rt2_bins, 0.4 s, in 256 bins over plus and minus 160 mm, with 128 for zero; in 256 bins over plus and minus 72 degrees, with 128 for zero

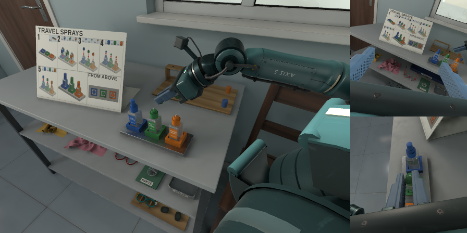R 420 -291 164, 65 41 -64, 54 -84 0, 13. L 342 312 284, 71 -70 -7, -70 -71 3, 110. Base. Head -41 40. Camera 92 -56 431, 58 -50 -64, -66 -75 0

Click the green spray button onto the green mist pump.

0 141 136 114 126 130 128 255 128 128 128 128 128 128 0 128 128 128 128 128
